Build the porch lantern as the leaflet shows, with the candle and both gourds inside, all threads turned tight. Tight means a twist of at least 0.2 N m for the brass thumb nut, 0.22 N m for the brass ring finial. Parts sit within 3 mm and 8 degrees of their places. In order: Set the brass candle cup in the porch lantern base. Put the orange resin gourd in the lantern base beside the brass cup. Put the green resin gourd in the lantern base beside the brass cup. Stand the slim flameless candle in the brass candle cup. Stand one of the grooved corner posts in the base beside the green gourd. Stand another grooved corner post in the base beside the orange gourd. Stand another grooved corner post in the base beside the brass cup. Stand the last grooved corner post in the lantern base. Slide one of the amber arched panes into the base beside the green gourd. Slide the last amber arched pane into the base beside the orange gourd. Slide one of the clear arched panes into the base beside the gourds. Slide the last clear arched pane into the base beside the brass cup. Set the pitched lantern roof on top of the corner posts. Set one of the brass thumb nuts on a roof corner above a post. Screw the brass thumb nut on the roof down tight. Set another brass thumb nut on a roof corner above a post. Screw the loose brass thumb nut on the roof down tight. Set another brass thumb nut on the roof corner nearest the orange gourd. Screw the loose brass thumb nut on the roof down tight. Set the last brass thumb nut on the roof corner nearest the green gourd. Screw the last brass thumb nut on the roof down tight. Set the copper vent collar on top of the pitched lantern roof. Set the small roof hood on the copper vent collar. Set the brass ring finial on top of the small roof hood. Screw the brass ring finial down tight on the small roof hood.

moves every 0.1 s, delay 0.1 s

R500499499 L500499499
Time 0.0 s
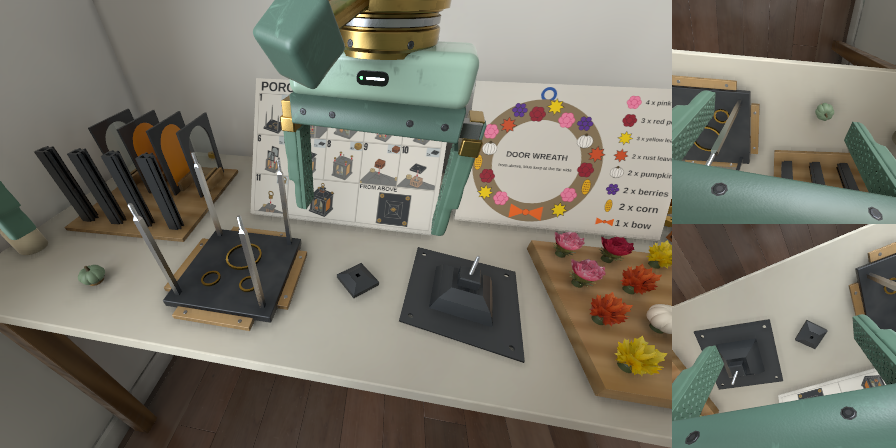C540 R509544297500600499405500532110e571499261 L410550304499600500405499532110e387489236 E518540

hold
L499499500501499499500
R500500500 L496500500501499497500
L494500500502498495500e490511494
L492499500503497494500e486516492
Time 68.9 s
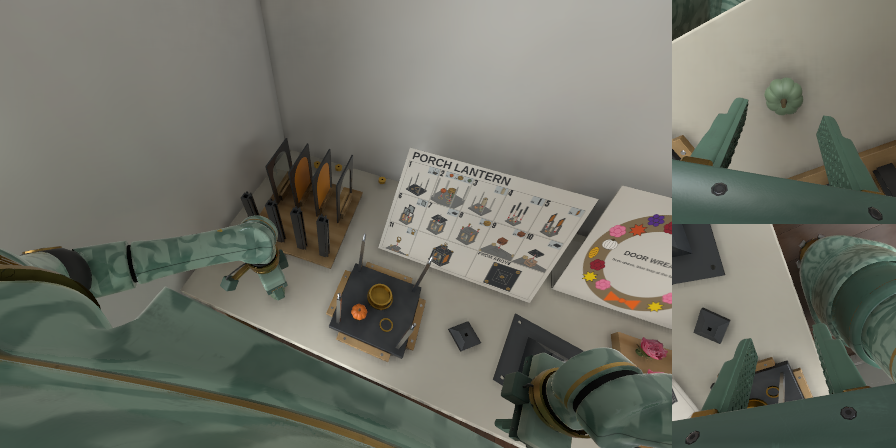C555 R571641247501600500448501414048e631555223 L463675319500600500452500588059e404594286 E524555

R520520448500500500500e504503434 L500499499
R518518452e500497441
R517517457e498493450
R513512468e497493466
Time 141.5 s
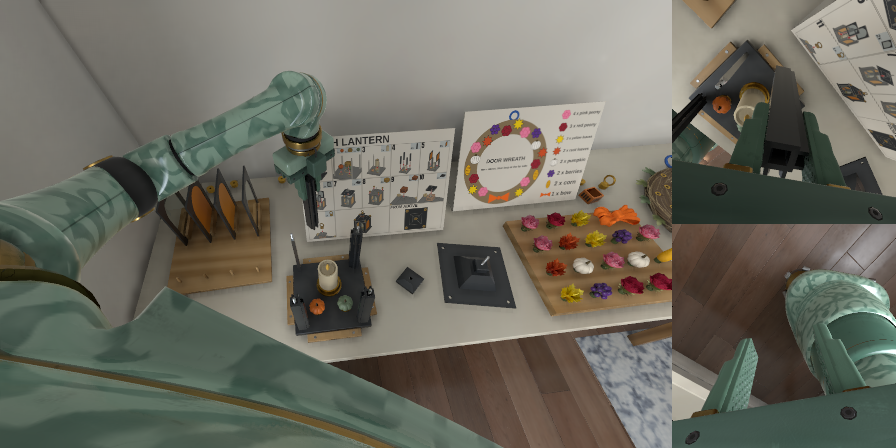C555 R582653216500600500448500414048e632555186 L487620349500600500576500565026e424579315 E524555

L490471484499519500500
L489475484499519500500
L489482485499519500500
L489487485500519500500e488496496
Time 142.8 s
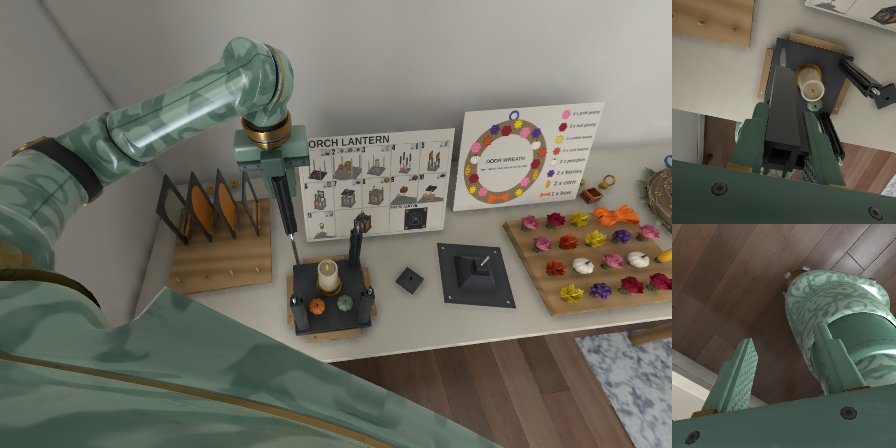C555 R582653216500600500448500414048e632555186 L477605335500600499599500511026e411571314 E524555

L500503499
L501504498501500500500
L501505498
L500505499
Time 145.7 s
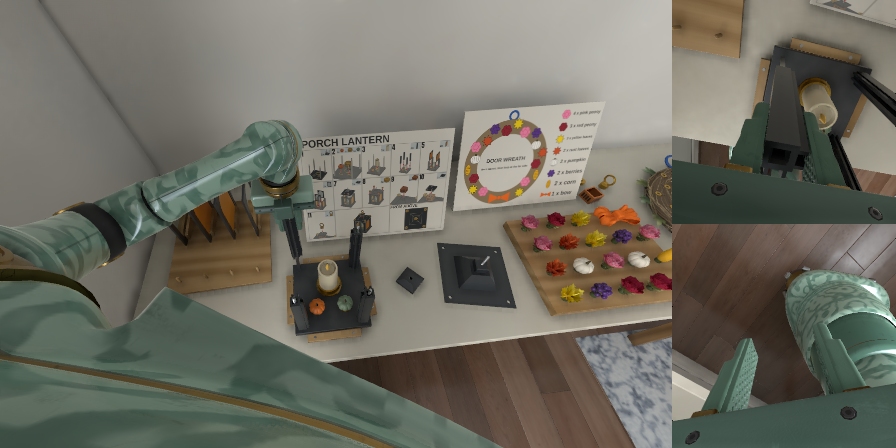C555 R582653216500600500448500414048e632555186 L478633334500600501599500511026e414589301 E524555

L499540499
L499539499
L500533499
L500524499500499500500
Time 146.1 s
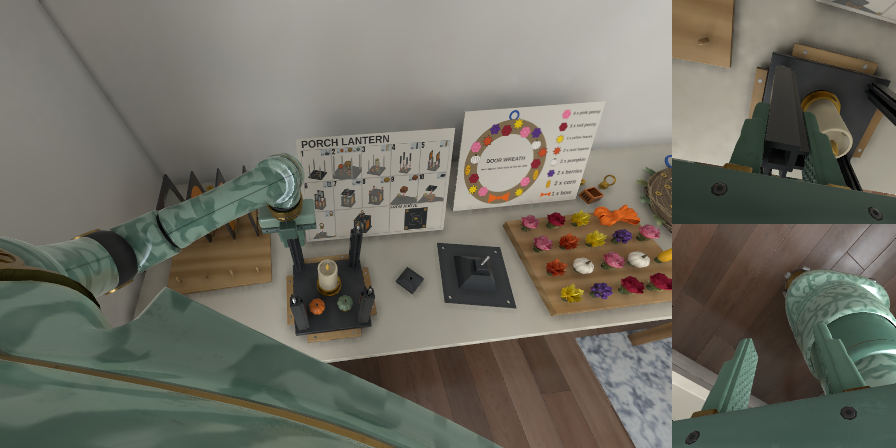C555 R582653216500600500448500414048e632555186 L477648334500600501599500510026e417597294 E524555

L500513499
L500505499
hold
hold
L500499500
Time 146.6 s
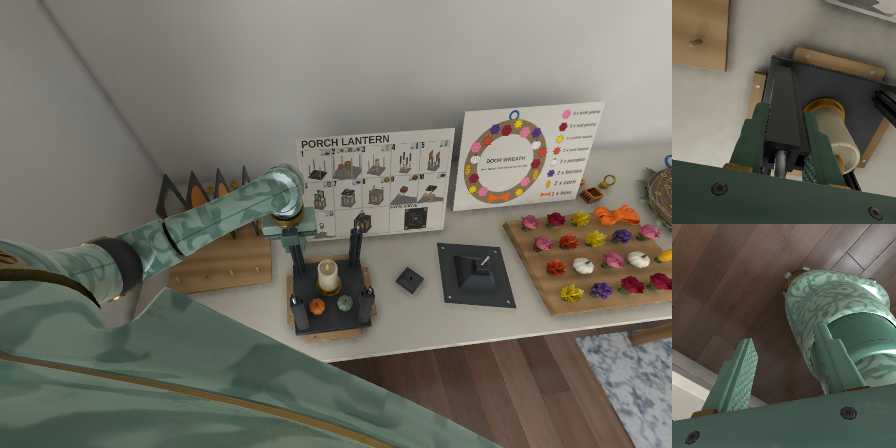C555 R582653216500600500448500414048e632555186 L477655334500600501599500511026e418598292 E524555

hold
hold
hold
L500500500500500500512
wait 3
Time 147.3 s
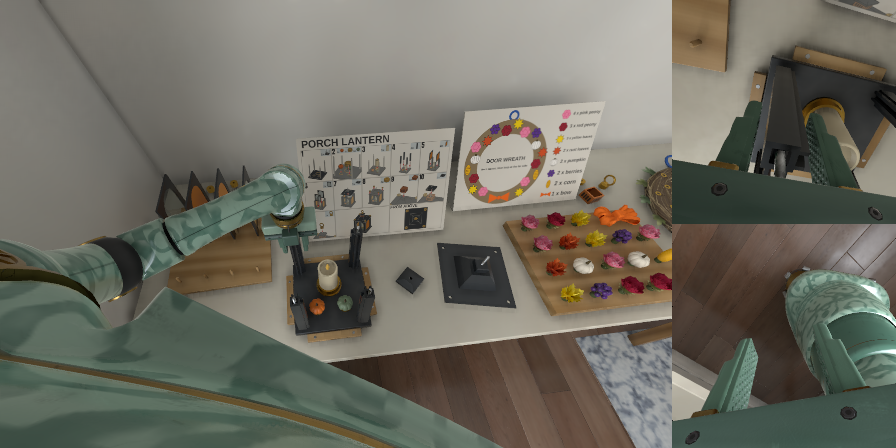C555 R582653216500600500448500414048e632555186 L477655334500600500599500511038e418598292 E524555

L500497499
L500491499
L500481499
L500468500
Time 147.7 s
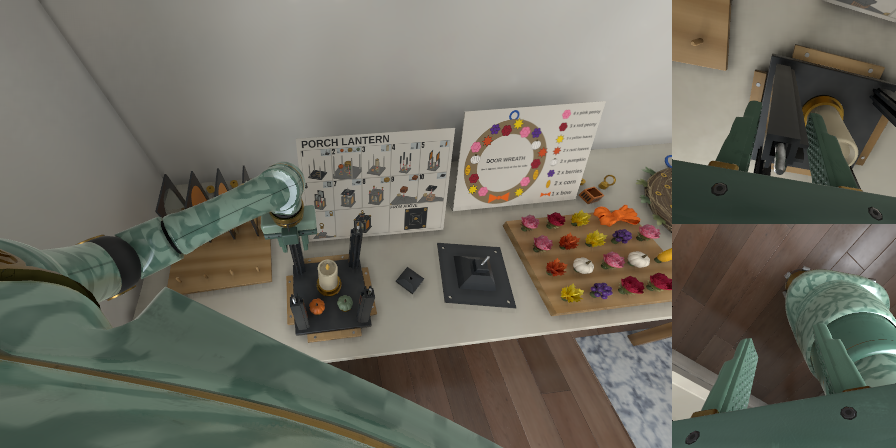C555 R582653216500600500448500414048e632555186 L478652334500600501599500511038e418598293 E524555

L499461501
L497462502
L491470505500500500495
L480482511e486488503
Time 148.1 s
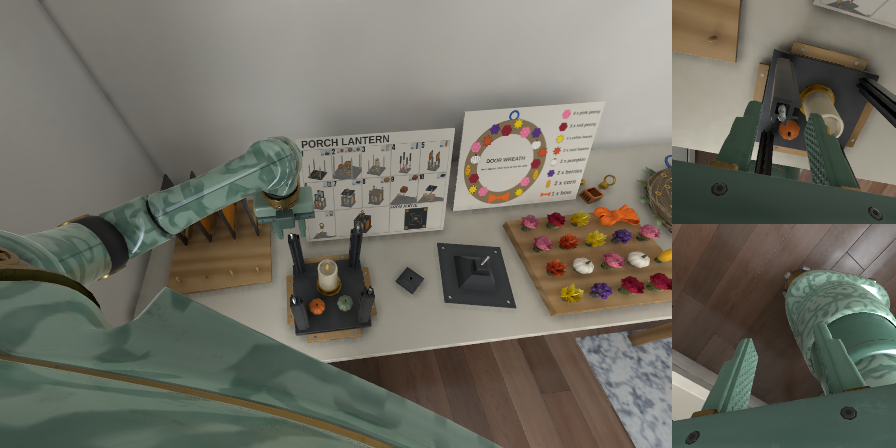C555 R582653216500600500448500414048e632555186 L477639334500600501599500511038e415592298 E524555

L468492517e481490497
L457499522499499500500e478489493
L452502526499499500497e477488492
L450503528500499500500e479488492
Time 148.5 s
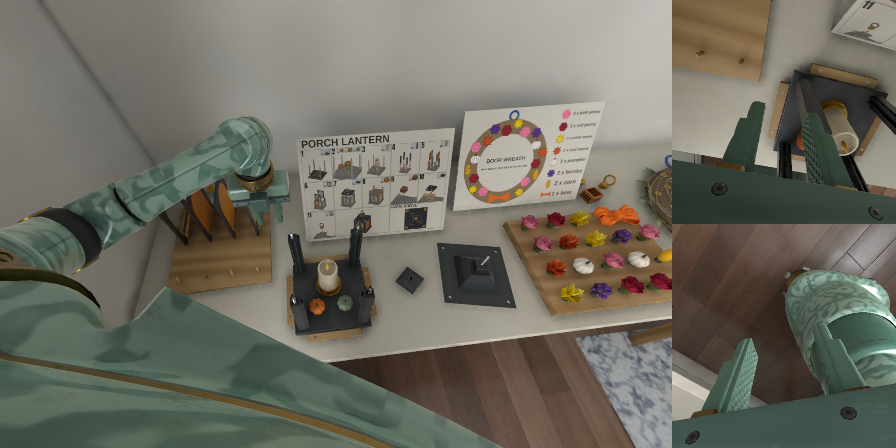C555 R582653216500600500448500414048e632555186 L465634341500600501599500512033e407588298 E524555

L449504528e482490493
L450504527
L449505527501499500500
L450504527
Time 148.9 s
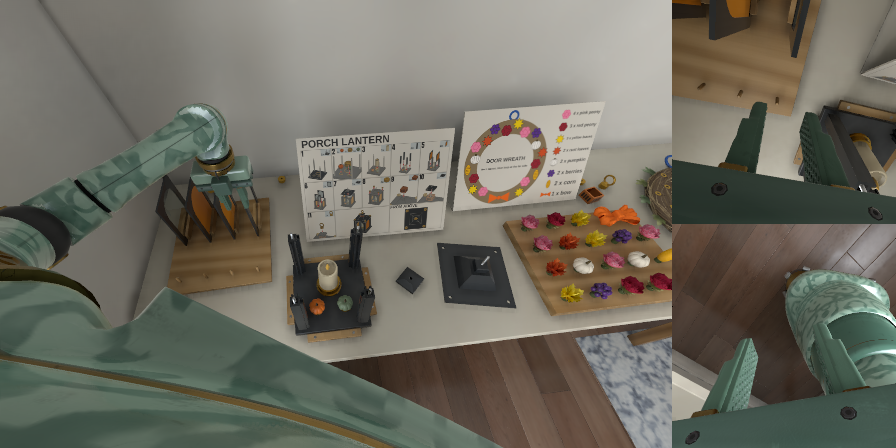C555 R582653216500600500448500414048e632555186 L442636354501600500599499513030e400583295 E524555

L450504527
L450504527501499501500
L451504527e505498508
L454504525500499501500
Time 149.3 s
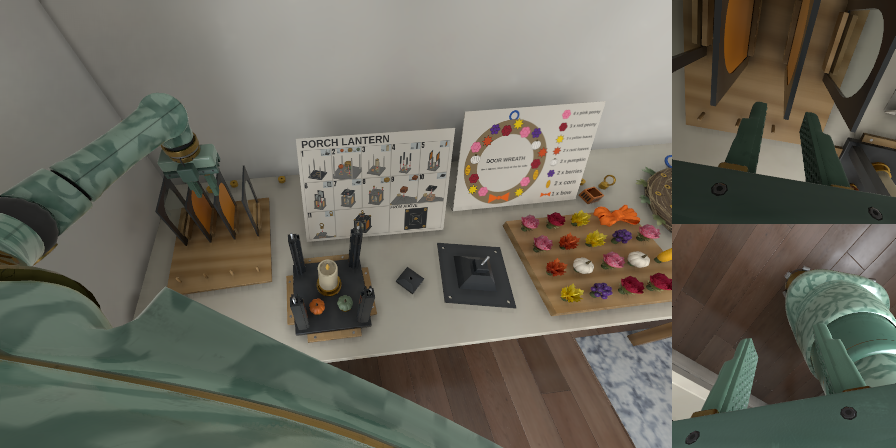C555 R582653216500600500448500414048e632555186 L421638365501600500599499514030e397580296 E524555

L462504521
L474502515501499501500
L484501509
L493500504
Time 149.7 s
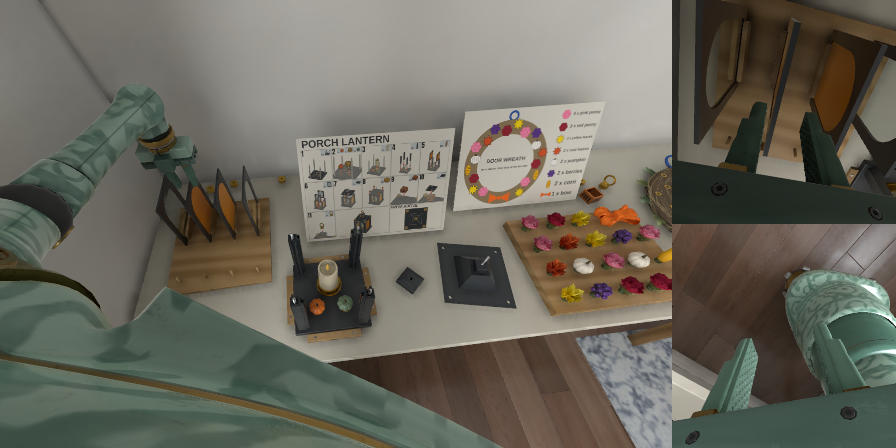C555 R582653216500600500448500414048e632555186 L407639372501600500599499515030e401579300 E524555

hold
hold
L500500500500500500500
hold
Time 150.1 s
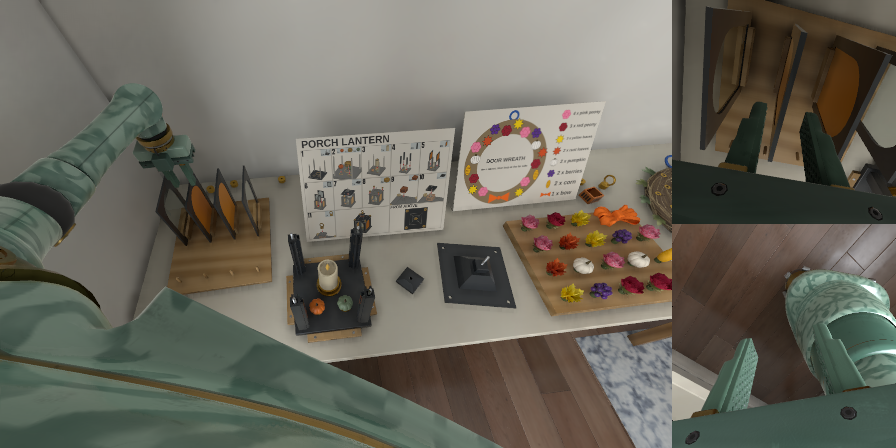C555 R582653216500600500448500414048e632555186 L406640374500600500599500515030e401578301 E524555

hold
L500504500
L501510500
L501517499
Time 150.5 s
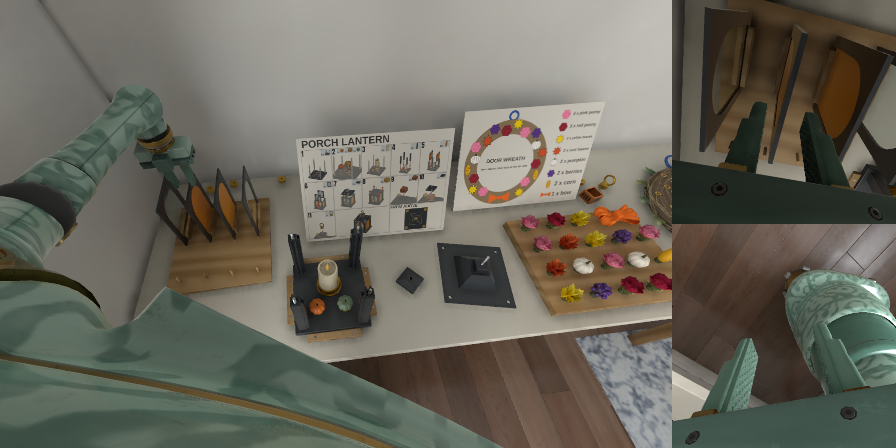C555 R582653216500600500448500414048e632555186 L405641374500600500599500515030e402578301 E524555

L501521499500500499500
L501523499
L501522500501501499500
L501519500
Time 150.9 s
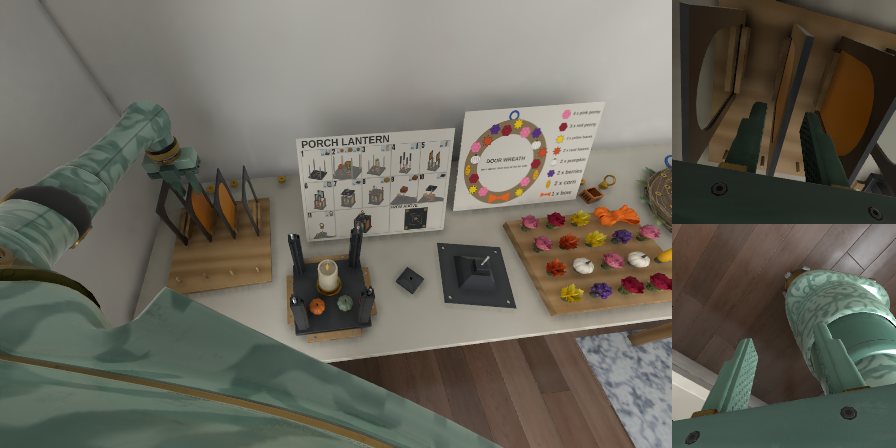C555 R582653216500600500448500414048e632555186 L406650374502600500599498515030e405581302 E524555

L500514499
hold
L500502500
hold
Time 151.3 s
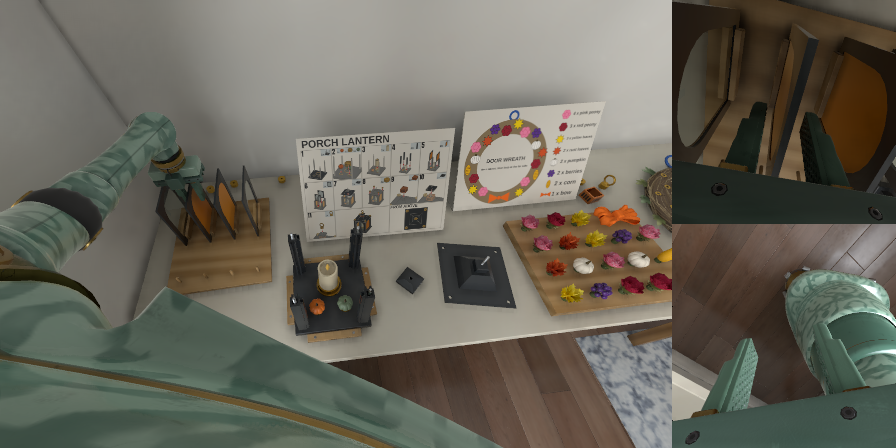C555 R582653216500600500448500414048e632555186 L406655374502600501599498514030e407583302 E524555

L500500500500500500470
hold
hold
hold
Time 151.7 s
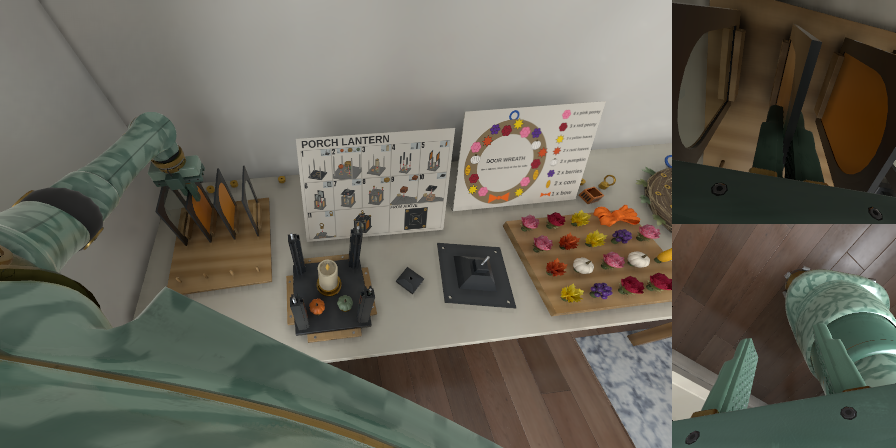C555 R582653216500600500448500414048e632555186 L406655374502600501599498514004e408583303 E524555

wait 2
L500492500
L500483500
L500473500
L502464499
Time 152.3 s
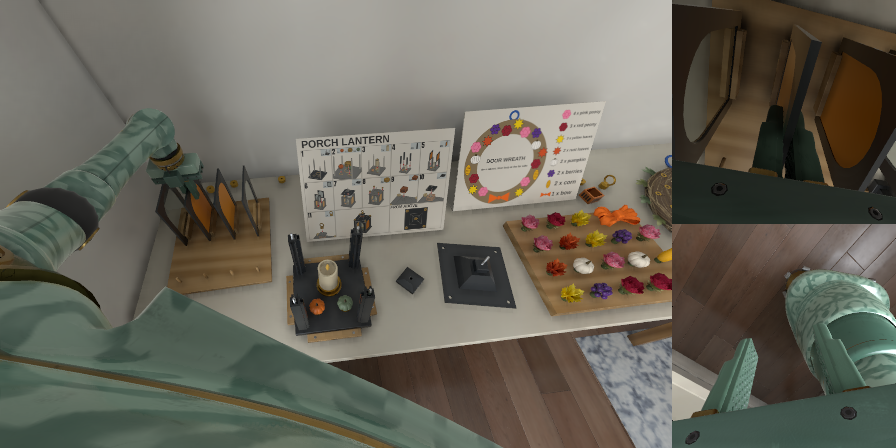C555 R582653216500600500448500414048e632555186 L406653374502600501599498515004e406582302 E524555

L507454497
L512449494
L516446492
L519447491
